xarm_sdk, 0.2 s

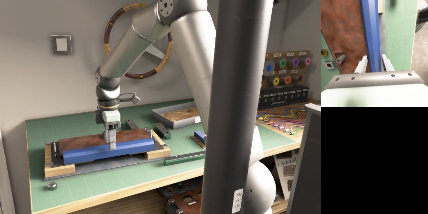R 508 135 927, 0 0 -100, -100 8 0, 43. Base. Camera -287 352 1333, 84 -43 -32, -44 -90 2
arm.set_servo_cartesian([507.8, 134.7, 927.3, -179.8, -0.1, -94.8])
arm.set_gripper_position(334)
base.move(0.0, 0.0, 0.0)

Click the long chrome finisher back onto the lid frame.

arm.set_servo_cartesian([501.0, 114.8, 940.3, -179.9, -0.1, -94.9])
arm.set_gripper_position(241)
base.move(0.0, -0.2, 0.0)
